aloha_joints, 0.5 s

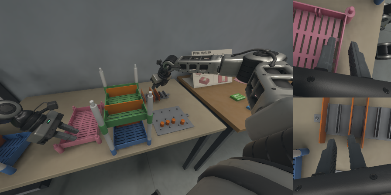R joints 103 64 -111 91 -98 53 29, 565 -371 137, 50 3 -87, 4 -100 0, 20. L joints 80 41 -90 83 116 -69 109, 478 106 88, -15 -55 -82, -97 26 0, 24. Torso joints 343. Base. Head -30 37. Camera 115 -44 470, 69 -40 -61, -50 -86 0
[1.399, 0.709, -1.565, 1.450, 2.030, -1.197, 1.910, 0.22, 1.794, 1.114, -1.933, 1.584, -1.715, 0.934, 0.498, 0.18, 0.343, 0.000, 0.000, 0.000, -0.527, 0.650]

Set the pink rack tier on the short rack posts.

[1.399, 0.709, -1.565, 1.450, 2.030, -1.197, 1.910, 0.22, 1.649, 0.885, -1.921, 1.119, -1.662, 0.906, 0.573, 0.18, 0.343, 0.000, 0.000, 0.000, -0.527, 0.650]
